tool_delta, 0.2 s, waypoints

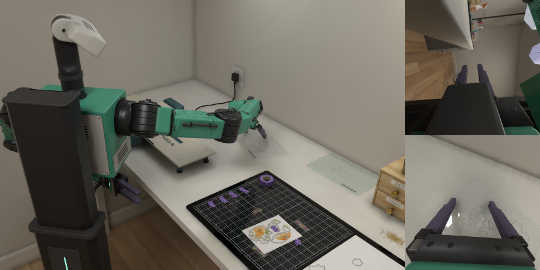R 219 824 1499, 38 74 55, 82 0 -57, 80. L -224 840 1084, 73 0 -68, 0 -100 0, 24. Camera 841, 0 49 87, 100 0 0

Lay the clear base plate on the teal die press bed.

R488506502495496505501 L501500500500500500500
